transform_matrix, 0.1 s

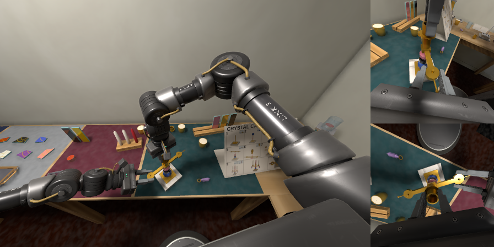R 454 -5 1021, 0 0 -100, -39 92 0, 27. L 416 73 957, 12 -86 -50, -99 -13 0, 31. Base. Camera 130 -20 1521, 71 -18 -68, -25 -97 0
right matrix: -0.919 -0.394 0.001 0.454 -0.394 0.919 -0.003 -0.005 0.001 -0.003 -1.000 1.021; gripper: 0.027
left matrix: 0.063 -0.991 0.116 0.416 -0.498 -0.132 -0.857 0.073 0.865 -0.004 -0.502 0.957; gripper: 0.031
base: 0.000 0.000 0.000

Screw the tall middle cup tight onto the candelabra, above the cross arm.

right matrix: -0.921 -0.390 0.001 0.456 -0.390 0.921 -0.003 -0.004 0.001 -0.003 -1.000 1.019; gripper: 0.040
left matrix: 0.062 -0.992 0.114 0.416 -0.497 -0.130 -0.858 0.072 0.866 -0.004 -0.501 0.957; gripper: 0.026
base: 0.000 0.000 -0.001
